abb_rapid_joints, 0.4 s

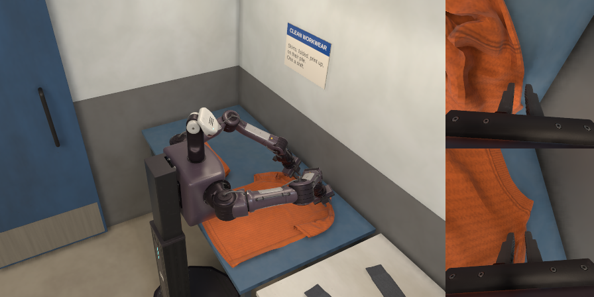R joints 98 24 -123 73 -44 -9 69, 701 -159 836, 53 0 -85, 81 -31 50, 17. L joints 96 14 -121 67 -47 -10 74, 703 95 835, 52 0 -85, 81 31 50, 17. Torso joints 672. Base. Camera -442 -1198 2237, 37 72 -58, 88 -47 -1
T_ROB_R: MoveAbsJ [98.1,23.6,-122.6,72.5,-43.7,-9.4,69.3], vmax, fine, tool0;
T_ROB_R: g_MoveTo 17.1;
T_ROB_L: MoveAbsJ [96.3,14.4,-120.7,66.9,-46.9,-9.5,73.8], vmax, fine, tool0;
T_ROB_L: g_MoveTo 17.2;
Set_torso [671.8];
Set_base [0.0,0.0,0.0];

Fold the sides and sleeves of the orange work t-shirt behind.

T_ROB_R: MoveAbsJ [106.9,28.3,-122.2,81.5,-50.6,-5.0,70.7], vmax, fine, tool0;
T_ROB_R: g_MoveTo 23.1;
T_ROB_L: MoveAbsJ [103.9,19.4,-117.8,75.9,-55.4,-6.4,75.3], vmax, fine, tool0;
T_ROB_L: g_MoveTo 23.2;
Set_base [0.1,-0.1,0.0];
